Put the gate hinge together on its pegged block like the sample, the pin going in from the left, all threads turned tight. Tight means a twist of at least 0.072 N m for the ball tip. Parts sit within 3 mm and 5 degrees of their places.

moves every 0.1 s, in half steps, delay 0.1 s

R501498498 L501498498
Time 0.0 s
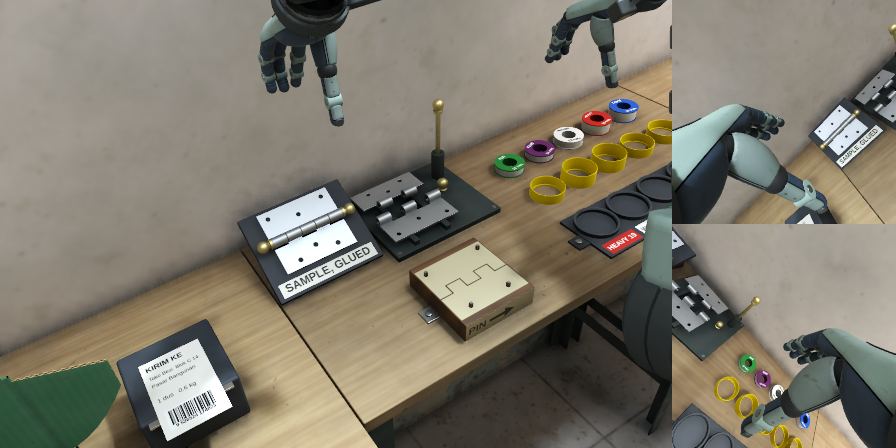C540 R571599429501600500450500587081t513490603i518589604m503590605r489590602e646526405 L485576384501600500550500413080t513510603i518411604m503411605r489410602e558522344

Le499496492
Le498490479
Le497488469
Le496488471
hold
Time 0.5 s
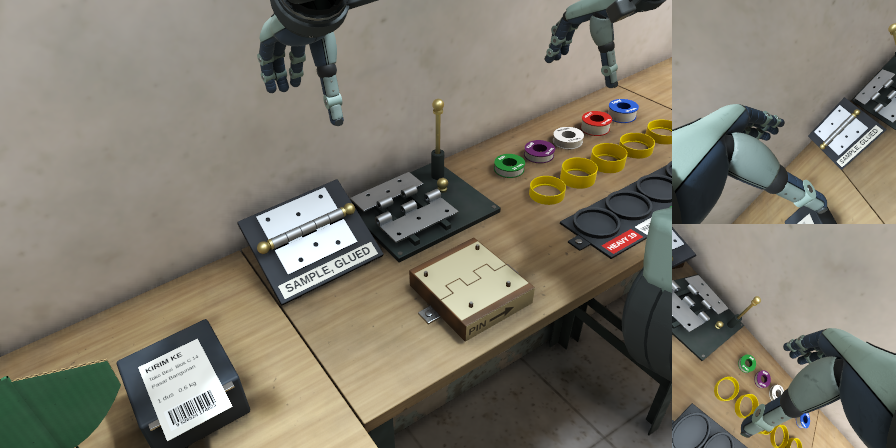C540 R571599429501600500450500587081t513490603i518589604m503590605r489590602e646526405 L485576384501600500549500413080t513510603i518411604m503411605r489410602e558520340

hold
hold
R503500500
hold
B499501500
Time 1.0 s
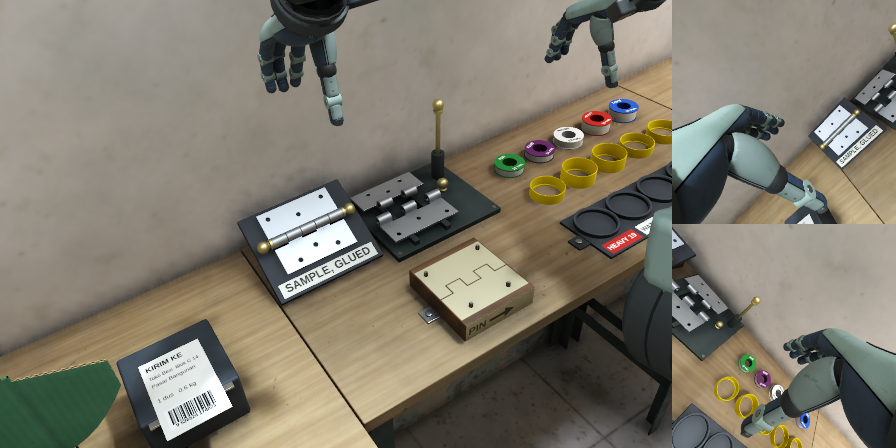C540 R571599429501600500450500587081t513490603i518589604m503590605r489590602e646526405 L485576384501600500550500413080t513510603i518411604m503411605r489410602e558519338

B495509500
B488522500
B482534500
B480538500
B482534500
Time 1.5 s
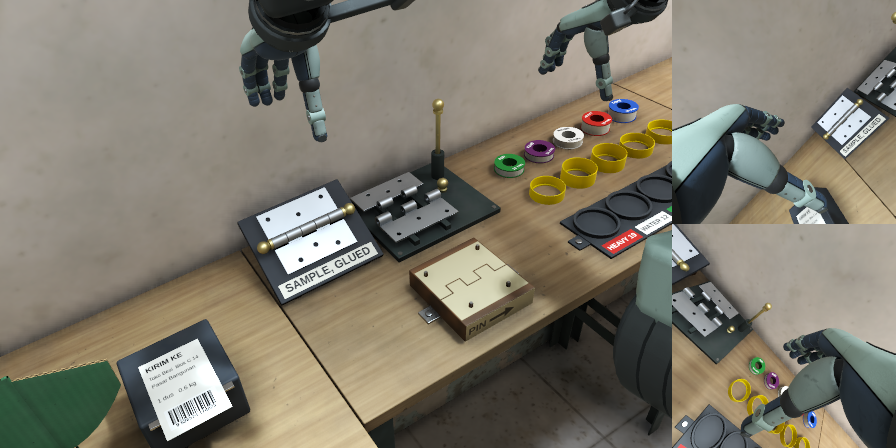C540 R565599419501600500450500587081t513490603i518589604m503590605r489590602e641526397 L479575374500600500549499413080t513510603i518411604m503411605r489410602e553519330

B488522500
hold
L516498519
hold
hold
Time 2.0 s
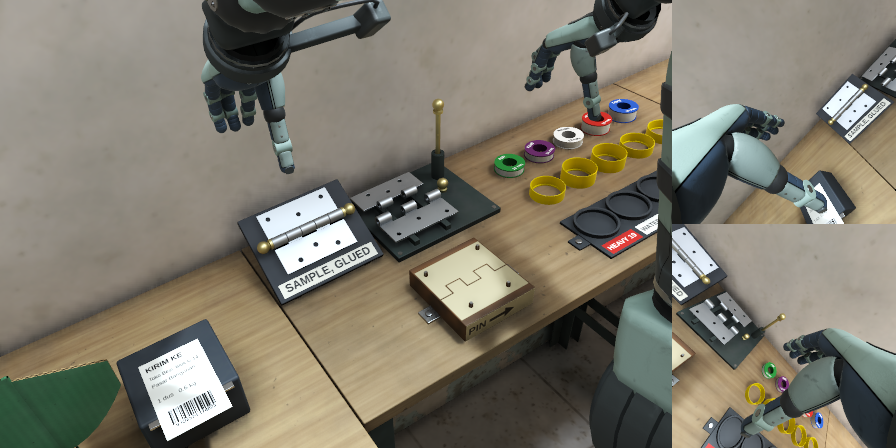C540 R560599412501600500450500587081t513490603i518589604m503590605r489590602e635527388 L474575367500600499549499413080t513510603i518411604m503411605r489410602e547519320

hold
hold
hold
hold
hold
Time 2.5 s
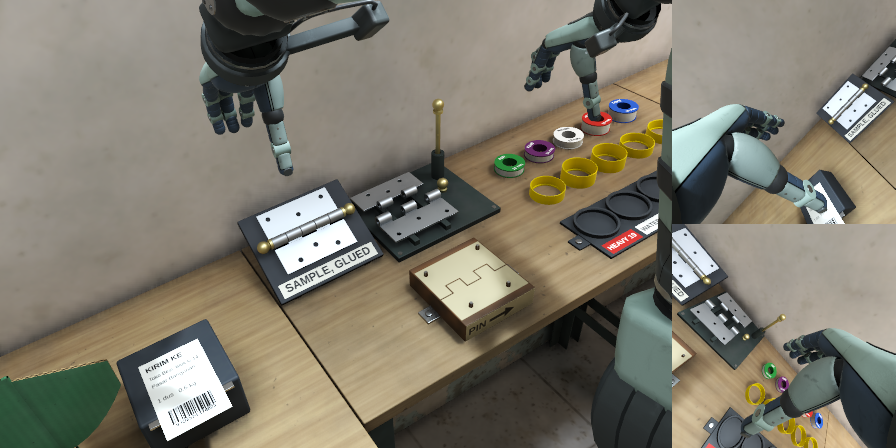C540 R559598411501600500450500587081t513490603i518589604m503590605r489590602e635526387 L473576366501600500550500413080t513510603i518411604m503411605r489410602e547519320

hold
L515518520
L529540542501500498500
L540558565500498497500
L547566579e515516535
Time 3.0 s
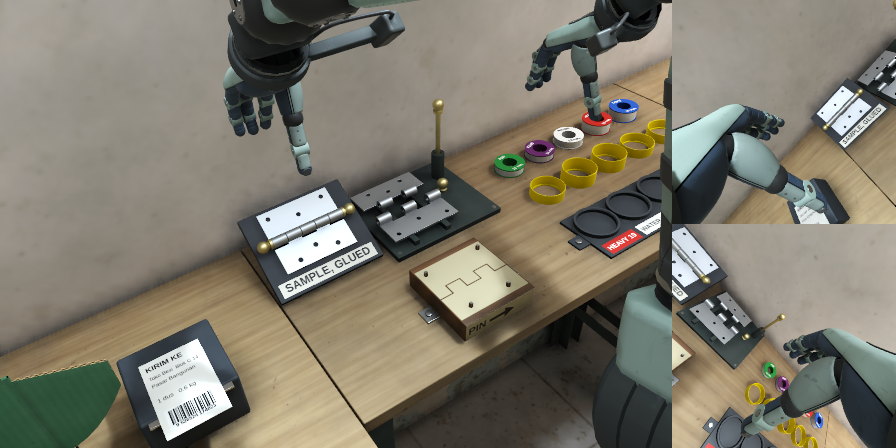C540 R560598411501600500450500587081t513490603i518589604m503590605r489590602e635526388 L478582373502600500550499413080t513510603i518411604m503411605r489410602e548520324

L552574586501498498500e505510521
L554576587501498498500e490508518
L554576587500498497500e478510521
L556576588e466516527
L556578591501500498500e458522536
